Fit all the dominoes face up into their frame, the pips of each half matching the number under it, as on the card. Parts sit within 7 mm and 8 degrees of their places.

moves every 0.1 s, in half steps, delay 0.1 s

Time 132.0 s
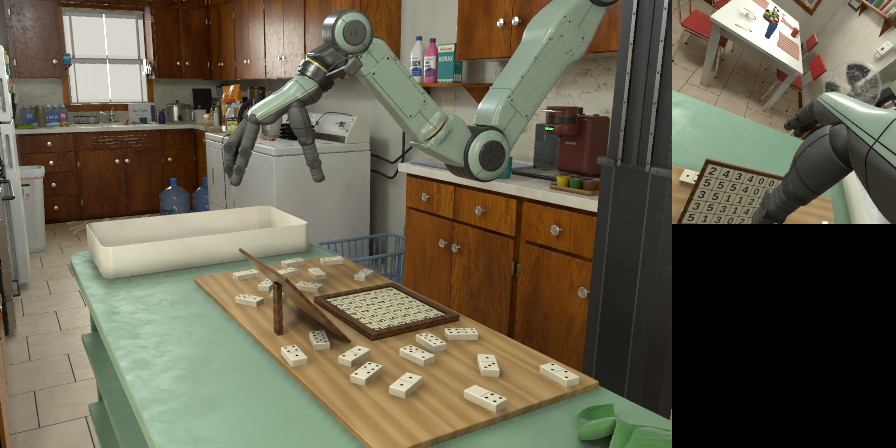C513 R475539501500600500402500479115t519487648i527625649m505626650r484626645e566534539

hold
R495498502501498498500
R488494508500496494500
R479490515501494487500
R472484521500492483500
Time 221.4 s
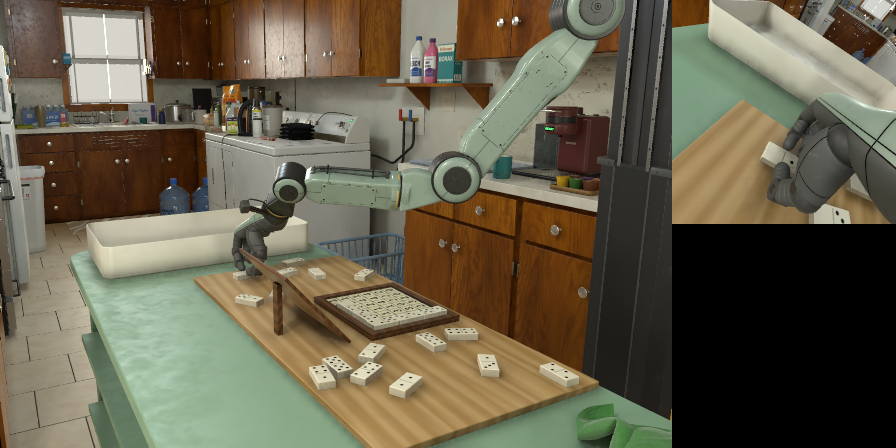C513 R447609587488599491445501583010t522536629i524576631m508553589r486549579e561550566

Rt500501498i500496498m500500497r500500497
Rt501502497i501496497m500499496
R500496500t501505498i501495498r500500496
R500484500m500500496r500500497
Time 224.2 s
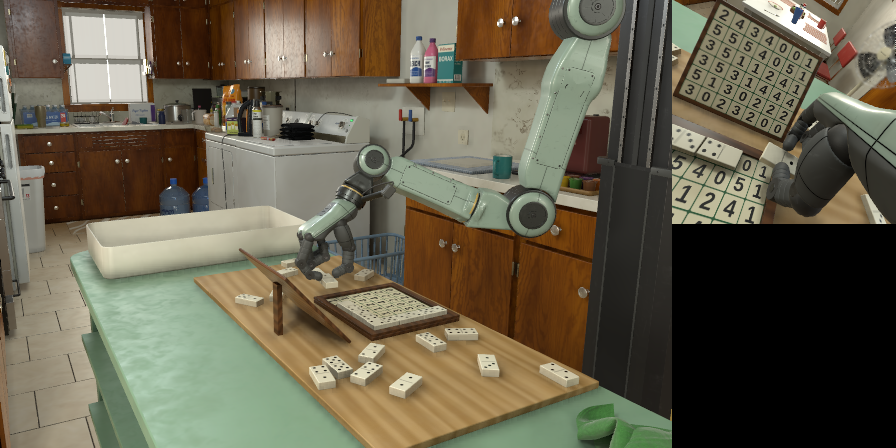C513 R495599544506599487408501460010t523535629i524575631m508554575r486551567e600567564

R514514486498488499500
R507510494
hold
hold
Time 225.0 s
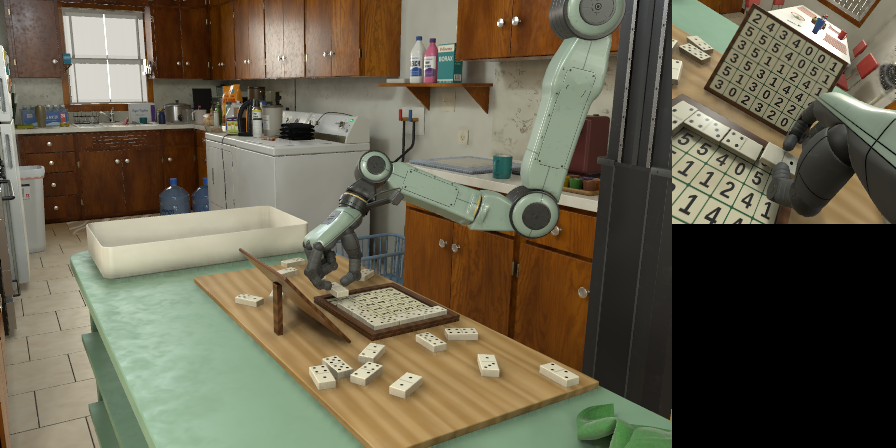C513 R499602540509599487413501450010t522535629i524575631m508554575r486551567e601568564

R500516500
R502514494
R504510491
R500510494
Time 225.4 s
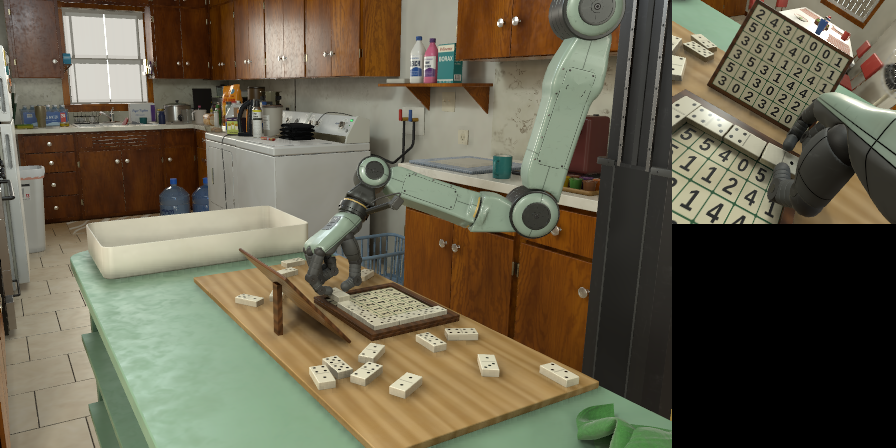C513 R499605540509598485414500449010t522535629i524575631m508554575r486551567e601568564

R497512497
R498508499
Rt500503499i501496498
R500498500t500501499i500498499
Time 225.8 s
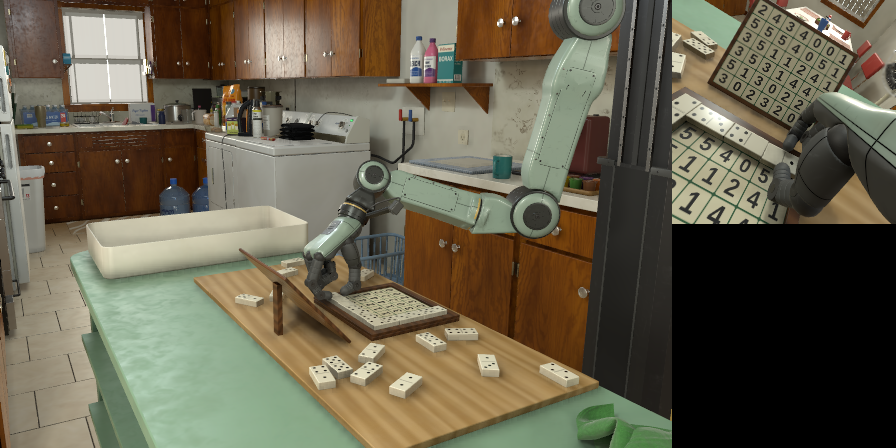C513 R499607539509599485414500449010t522535629i524575631m508554575r486551567e602568564

R500494500t500499500i500501500
R500488500
R500484500t500498500i500502500
R500488500t500497500i499505500m500499505r500498504
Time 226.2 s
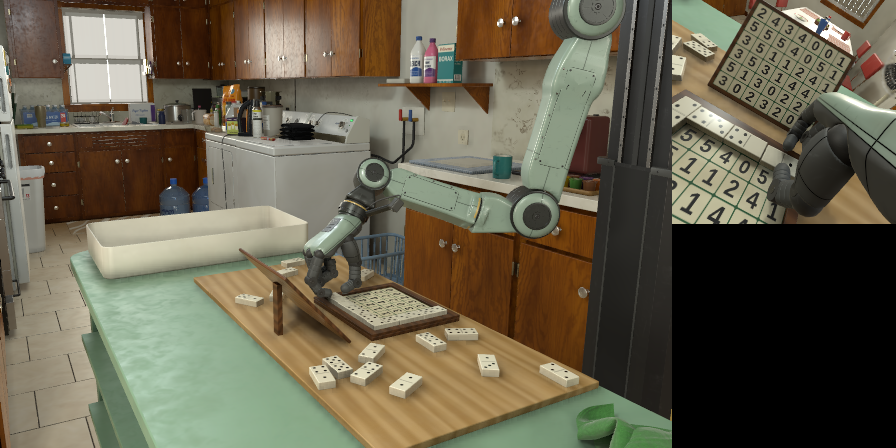C513 R499605539509599485414500449012t522534629i524576631m508554575r486551567e602568564

Rt500497500i499505500m500499507r500497507
Rm500500507r500497508
Rm500500507r500499507
R501498498m500500506r500500505
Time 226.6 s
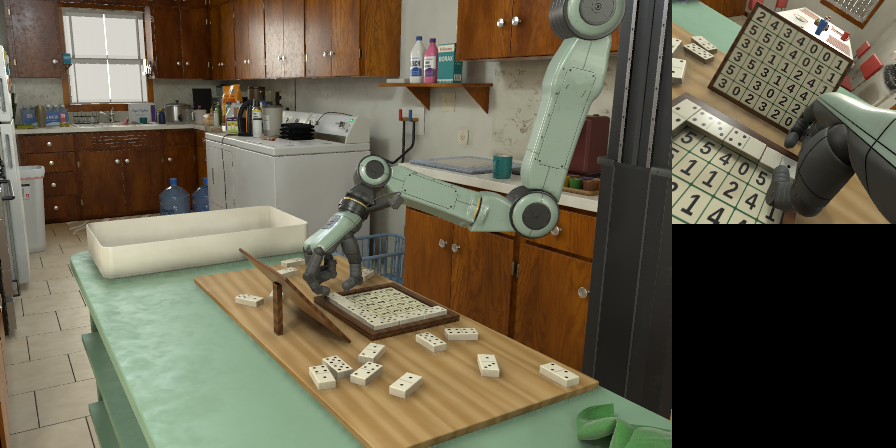C513 R499604539509599485414500449017t522531629i523581631m508553583r487548575e601568564

R501488492502502501500m500499505
R502478484502506501500m500499503r500500502
R507472466503512503500
R513470449507516505500
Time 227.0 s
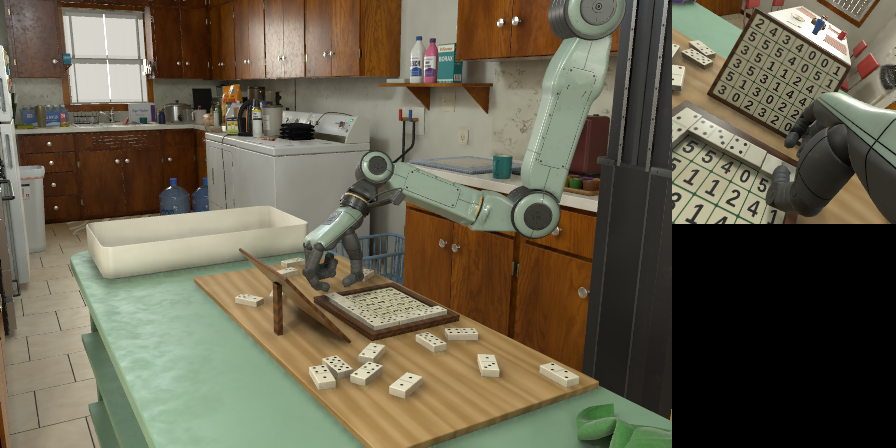C513 R499601537508599486412500452016t522531629i523581631m508552589r486548579e602568564

R520472433509520505500
R522474416509522505500m500500501
R525480409509520504500
R524484404507518503500
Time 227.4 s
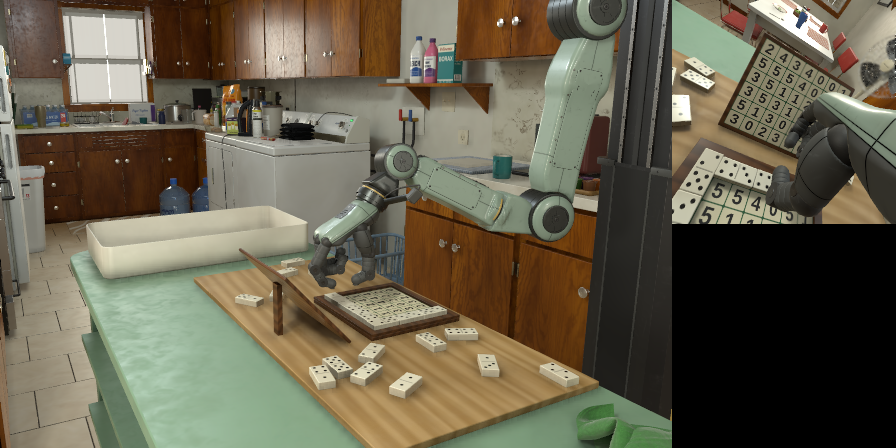C513 R504595521502600492406500466016t522531629i523581631m508552589r486548579e607568560

R519484402506514500500
R514486403505510498500
R511488401501504496500
R504488401498500495500
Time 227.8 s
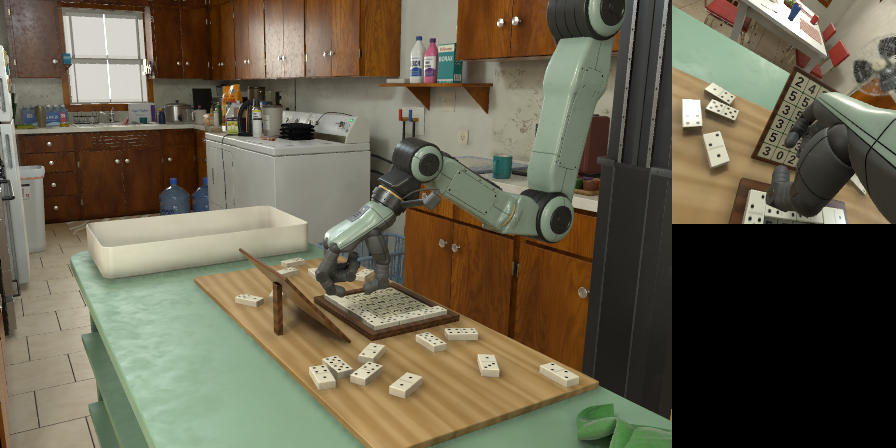C513 R508592499502600497403501476016t522531629i523581631m508552590r486548579e604568554

R495490402495494492500
R486494402493488491500
R473502408489482489500
R462508416487480489500
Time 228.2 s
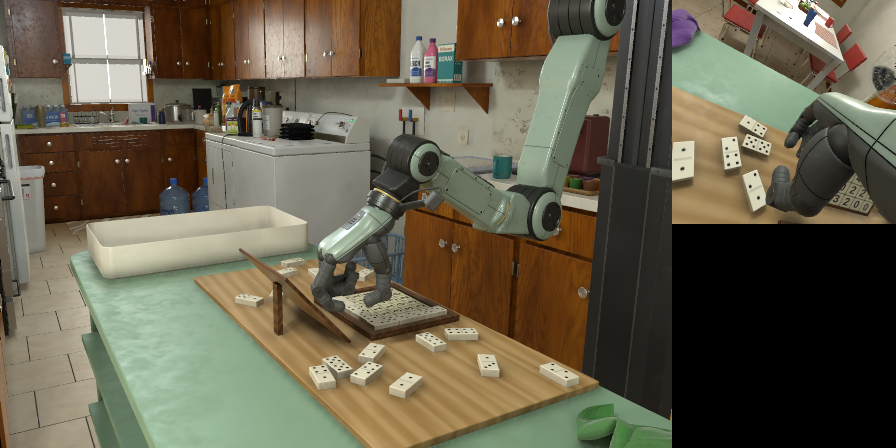C513 R506590477508599494405506470016t522531629i523581631m508552590r486548579e594564543

R450518435487488495500
R444528457489496502500
R456536481491506507500
R470538499496512511500
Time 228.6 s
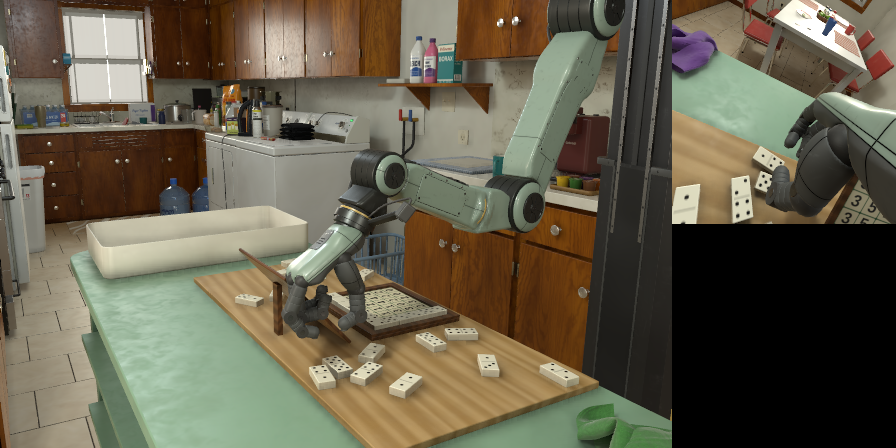C513 R496595463512598488407507463016t522531629i523581631m508552590r486548579e583558536

R485538505498512510500
R493530506500508506500
R498518506
hold
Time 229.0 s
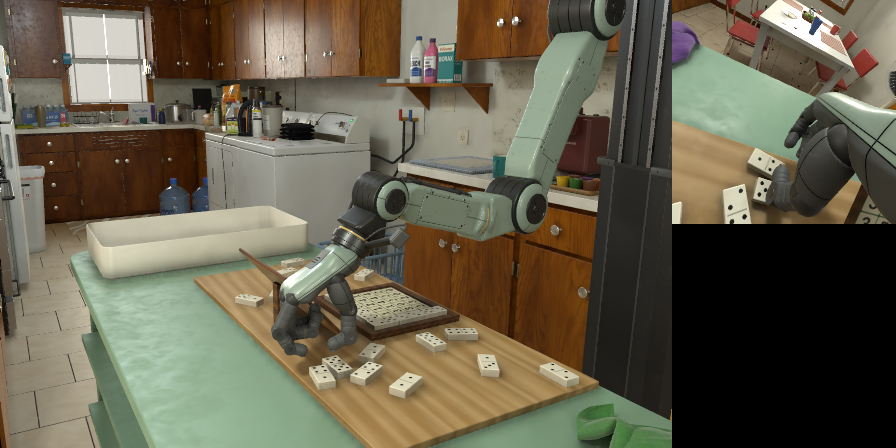C513 R493602464506599486405502470016t522531629i523581631m508552590r486548579e584559536

hold
hold
R505516491
R508528484
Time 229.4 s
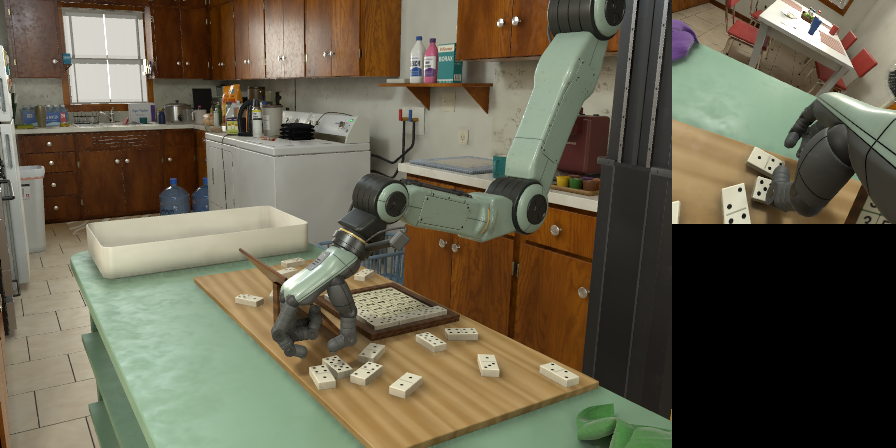C513 R493603464506599486405501470016t522531629i523581631m508552590r486548579e585559536

R507524488
R502512494
R501510498
R501512496
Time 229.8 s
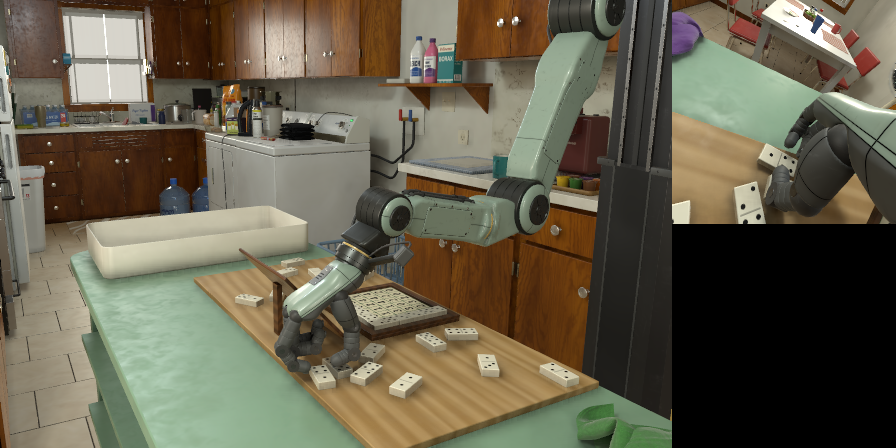C513 R494608461506599486405501470016t522531629i523581631m508552590r486548579e586559536

R501510498
Ri500500499
Rt500502500i500497499
Rt501505500i501495500
hold
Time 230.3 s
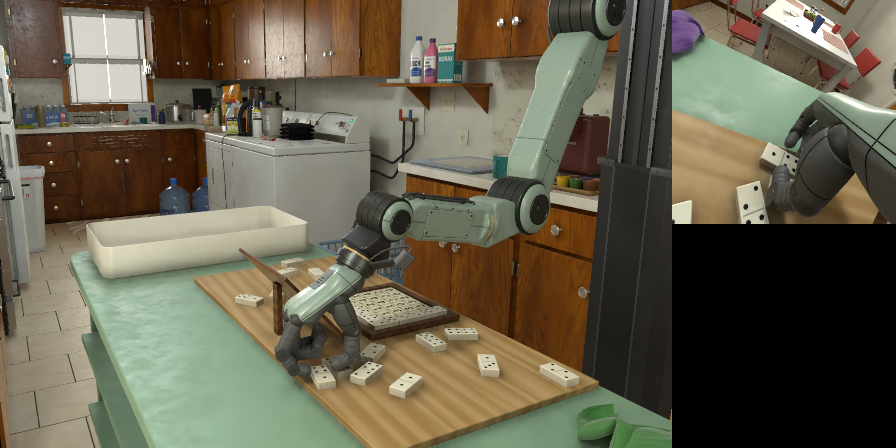C513 R494609461506599486405501470016t522531628i523581630m508552590r486548579e586559535

Ri500495500
Ri501495500
Rt500501501i501495500
Rt500502501i501495500
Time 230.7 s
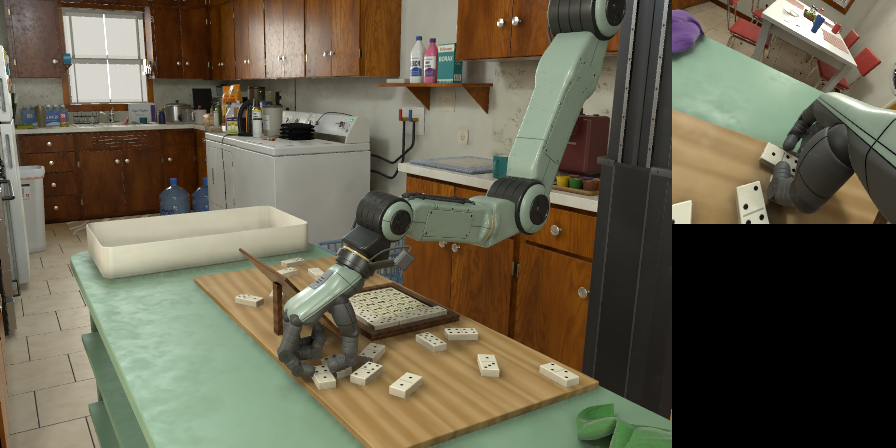C513 R494609461506599486405501470007t523537628i524574631m508552590r486548579e586559535

Rt500503500i500500499
Rt499503500
Rt499503500
Rt500503501
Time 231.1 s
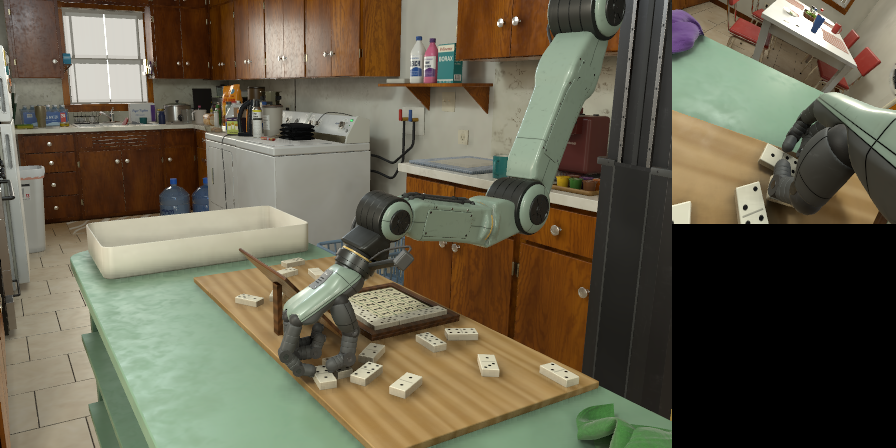C513 R494609461506599486405501470004t523540628i524574631m508552590r486548579e586559535

hold
Rt500503501
hold
Rt500502501
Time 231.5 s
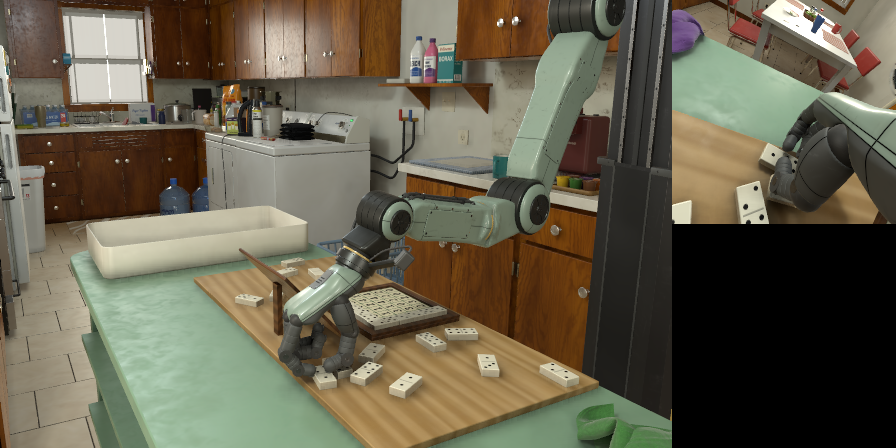C513 R494609461506599486405501470001t523543628i524574631m508552590r486548579e586559535

Rt500502500
Rt500502500
Rt500502500
Rt500502501
hold
Rt499502501
Rt499502501
Rt500499501
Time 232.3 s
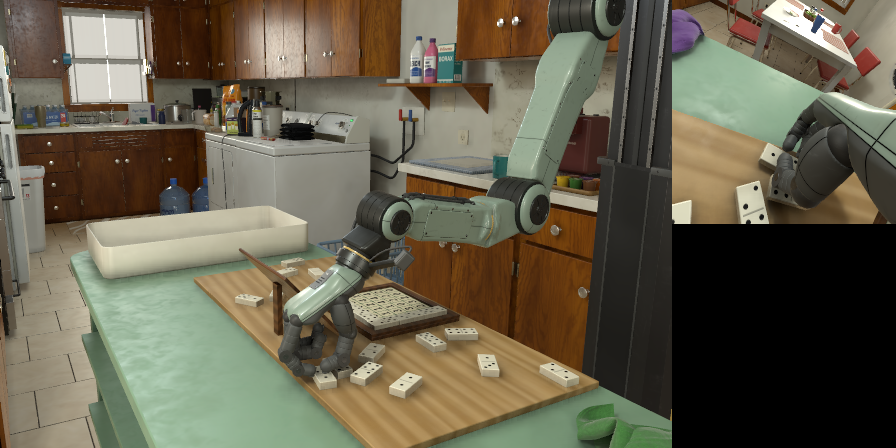C513 R494609461506599486405501470000t522549628i524574630m508552590r486548579e586559536

Rt500499499i500498499m500500499r500500499
Rt500500498i500496498m500499496r500500497
Rt500501499r500500496
R500498500m500500496
R502484501m500500496r500500497
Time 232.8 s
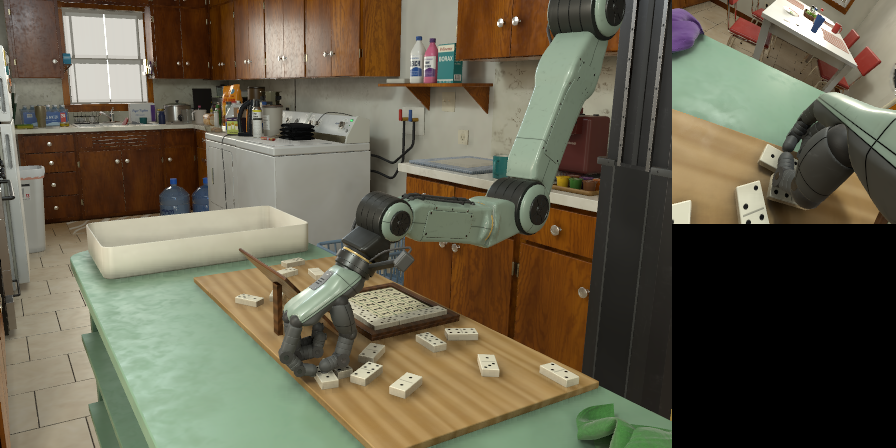C513 R494609461506599486405501470000t523550626i524571629m508551586r486548576e586559536

R504468501t500501500i500498500m500500496r500500497
R516458508m500500496r500500497
R531454519t500497502i500501502m500501507r500500506
R555464534t500500502i500499502
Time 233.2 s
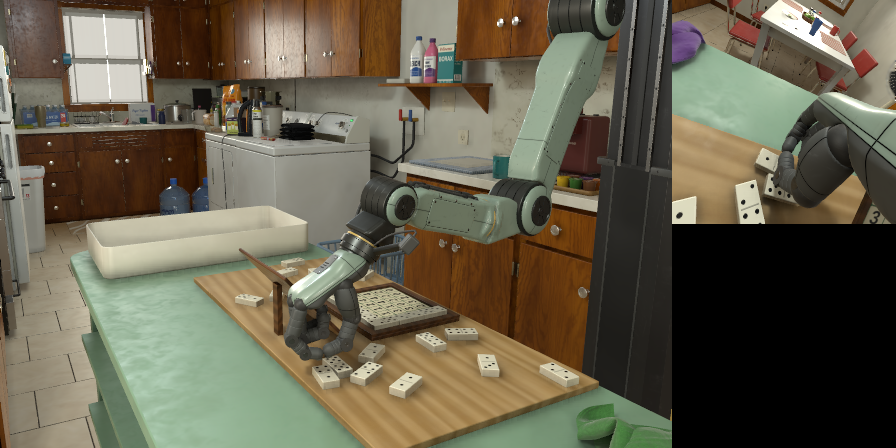C513 R496602462505599486405501470000t523551627i525569629m508552582r487548573e587560536

R574480546500498500500i500497502
R585492552i500495500
R587500553i501495500
R557506535501498498500i501498499
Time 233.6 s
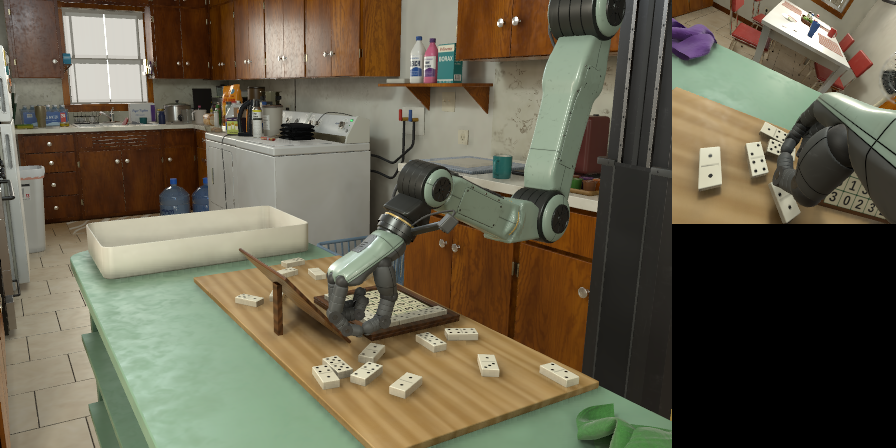C513 R513598473505599486405500469000t523550629i525567631m508552590r486548580e599565545

R519504512t500503498i501497498m500500498r500500498
Ri500498498m500499496r500500496
R498502499500500500500t500503499
R497496507503498499500t500499500i500500499m500500498
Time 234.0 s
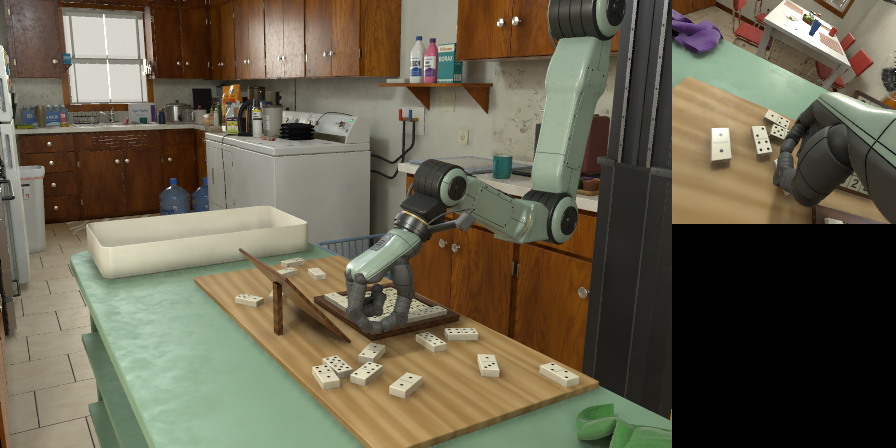C513 R517598475505599486405500468000t522551628i525566630m508552587r486548577e605567550

R491488518504496495500t500492501i499507500m500500501r500500501
R481484527507496492500t500484502i499513500m500500503r500500503
R475486536510494491500t500483500i498514500r500500504
R475488536510494491500t500488500m499501502
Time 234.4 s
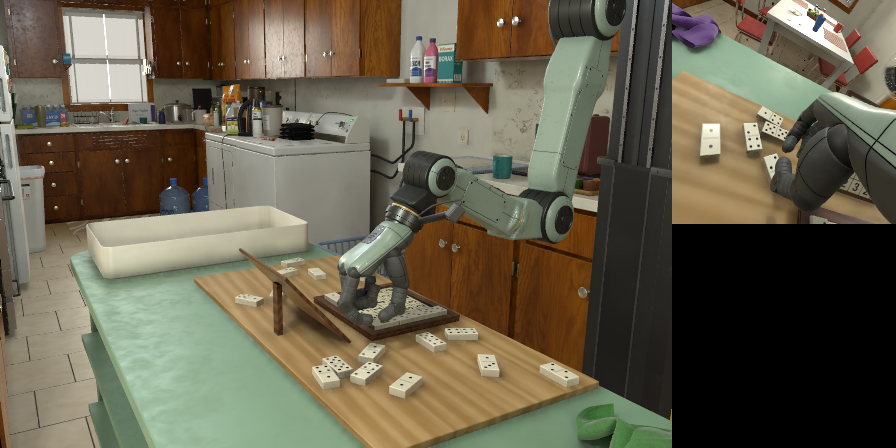C513 R515596480509599490406505466004t522540630i524575630m508552588r487548578e602567549

R480492529507496492500r500500501
R489494517507498494500t500498500
hold
hold
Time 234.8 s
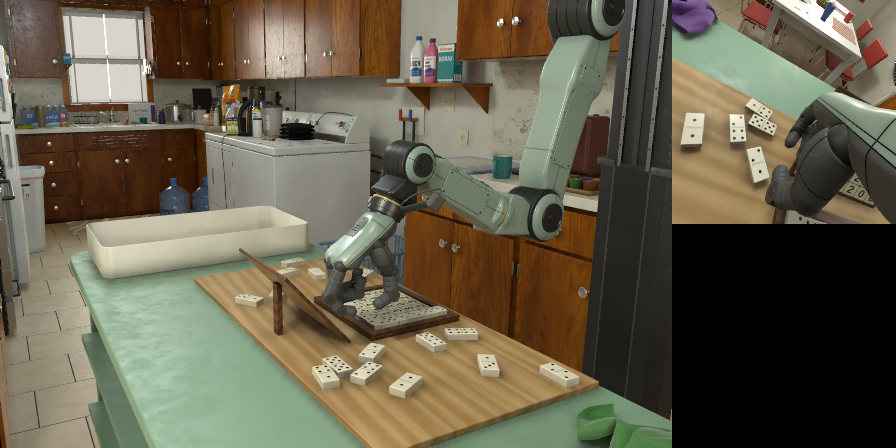C513 R512594486515599495408512464016t522532629i523581630m507553589r486548580e597565548

R500500500
R502494505497498501500
R505490510
R506490513500498500500
